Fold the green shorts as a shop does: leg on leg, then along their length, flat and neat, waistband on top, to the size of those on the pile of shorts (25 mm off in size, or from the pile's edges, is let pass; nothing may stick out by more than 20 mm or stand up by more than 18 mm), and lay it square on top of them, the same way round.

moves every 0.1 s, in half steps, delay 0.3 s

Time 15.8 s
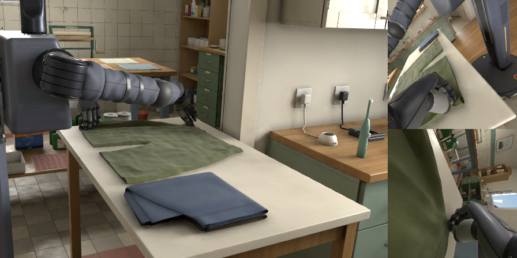C516 R502623689555582517471500596000t518550620i521562626m504550621r487553622l473555609e475569580 L397623660500600499453501588000t515450620i517440624m504444623r487445622l472443609e316547687

Rt502525485i499474489m500496498 L500500500
R499500498t503528482i498472488m501496498 L501492498
R501494498i499471488r500499500l500499500 L503482495502500501500r500501500
R503484495500498500500t503528482 L504472491
R504476491t502525485i498473489 L507466486
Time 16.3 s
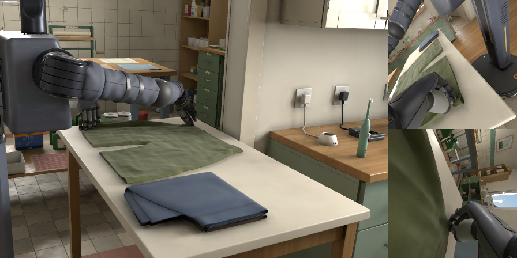C516 R502623689555582517471500596000t518550620i521562626m504548621r487551622l472553609e475569580 L397623660500600499453501588000t515450620i517440624m504444623r487445622l472443609e316547687

R507472486500498500500t501518490i499477491m499502501 L509460481
R509472485t500511495i500481494m499504503 L510456477
R510470485500498500500t500508496i500482494 L514454474
R510470483t499509496r500499500e522480482 L515454471
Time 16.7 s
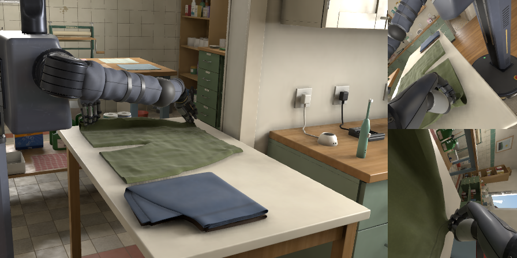C516 R502619687555582517470500595000t517550620i520562627m505546620r487551622l472552609e478568579 L399617658500600500453500588000t515450620i517440624m504444623r487445622l472443609e315546687

R509470481500498500500l500499500e523478477 L515456471
R509472481500498500500 L515458471
R510476483500498500500 L516464473
R509480485500498500500 L513472478
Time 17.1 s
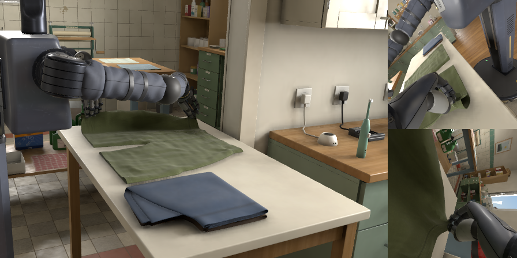C516 R505613684555582518469500595000t518549621i522562627m504549623r487550622l472552609e482565575 L401607652500600500453500588000t515450620i517440624m504444623r487445622l472443609e316547688

L507484488
R501498498
hold
hold
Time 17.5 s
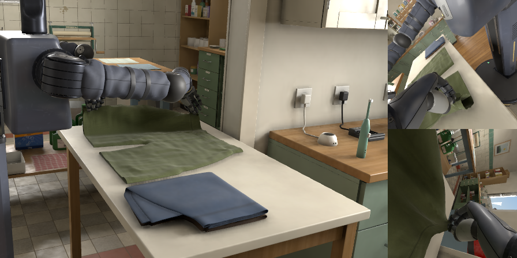C516 R506608680555582519467500594000t518549621i522562627m504549623r487550622l472551609e486562570 L404600647500600500453500588000t515450620i517440624m504444623r487445622l472443609e320549690

L499500498
hold
hold
hold
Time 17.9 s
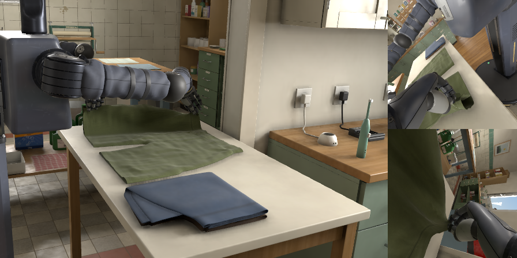C516 R506608680555582519467500594000t518549621i522562627m504549623r487550622l472551609e486562570 L404600647500600500453500588000t515450620i517440624m504444623r487445622l472443609e320550690

hold
L500500500
hold
R501496498 L503494495
R504490493 L507486488
R507484488500498500500 L510478483
R509484485 L511476480
R509484485 L510474477
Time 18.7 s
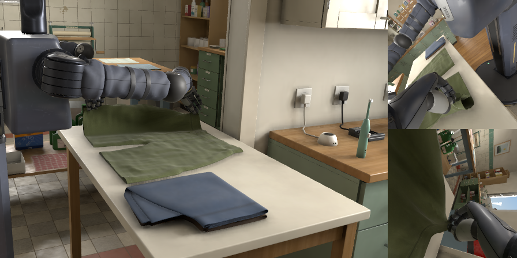C516 R506607680555582519467500594000t518549621i522562627m504549623r487550622l472551609e486562570 L405599646500600500453500588000t515450620i517440624m504444623r487445622l472443609e320550690

R507482486500498500500 L510474477
R508480483 L512474476
R510480483500498500500 L514474476e535502516
R512482482 L514472474e537502513
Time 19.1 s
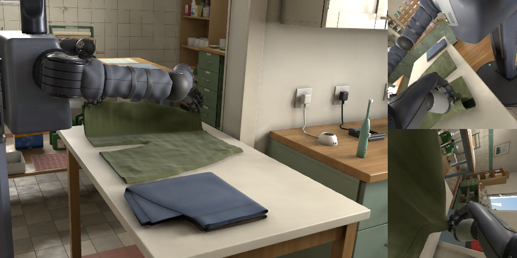C516 R508604678554582519466500594000t518549621i522562627m504549623r487550622l472551609e489560567 L407594642500600500453500588000t515450620i517440624m504444623r487445622l472443609e325552692

R511482480500498500500 L515470471
R509480479 L515470469
R511480479500498500500 L517470469
R513478478 L518470466
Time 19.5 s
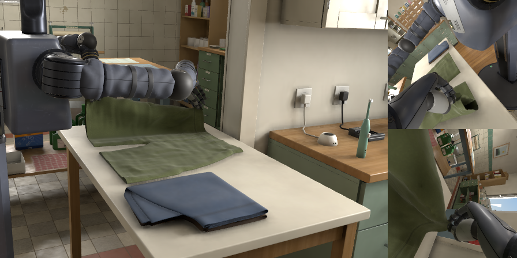C516 R510600674554582520465500594000t518549621i522562627m504549623r487550622l472551609e491559563 L410588636500600500453500588000t515450620i517440624m504444623r487445622l472443609e332553695

R514476476500498500500 L518468466
R514476474 L519468464
R515476471498498501500 L520468459
R515478471499496502500 L522468457
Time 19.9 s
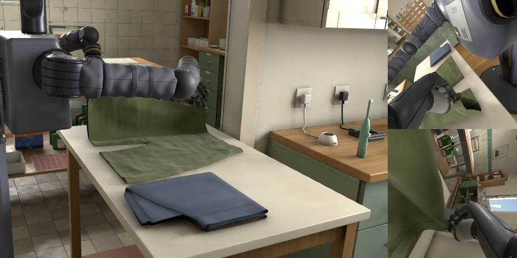C516 R513595669554582521463500593000t518549621i522562627m504549623r487550622l472551609e494557558 L414581629500600500453500588000t515450620i517440624m504444623r487445622l472443609e344555698

R517476469 L524468457
R518476466500498500500 L525468454
R519476464e514484465 L524468450e578472490
R521478461500498500500 L526472448
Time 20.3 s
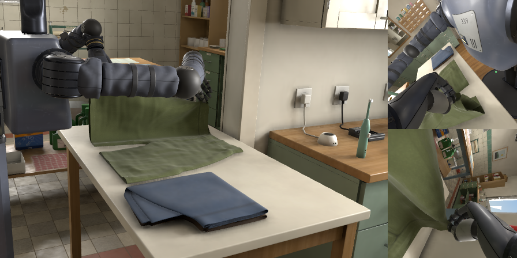C516 R515591664553582522462501592000t518549621i522562627m504549623r487550622l472551609e497555553 L418575622500600500453500588000t515450620i517440624m504444623r487445622l472443609e360554700

R520480459500498500500t500512494i498481493 L529476445
R522488459500498500500t499510495i499483494 L532486442
R524500458500498500500 L532504440
R522510459502496501500 L530518442502500499500
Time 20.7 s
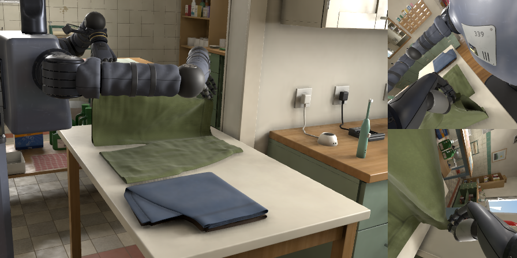C516 R520585655553582523460500592000t518549621i522562627m504550623r487550622l472551609e499552545 L424568610500600500453500588000t515450620i517440624m504444623r487445622l472443609e378549698

R520514459505496503500i498483494 L527526445504500501500
R521516461505498503500 L526528448504500501500
R519516462505498503500 L526530450505500503500
R517518464507498502500 L525530452505500503500
